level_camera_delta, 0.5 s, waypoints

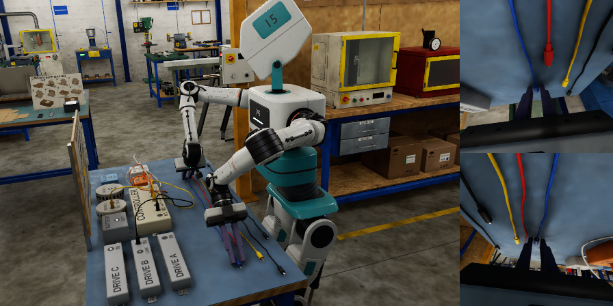R -229 704 1666, -24 70 67, -94 0 -33, 20. L -6 704 1006, 22 71 -67, 95 0 31, 20. Base. Camera 720, -1 34 94, 100 4 0

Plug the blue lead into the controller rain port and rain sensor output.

R500502502500502500480 L500501500499499500480 B500500500
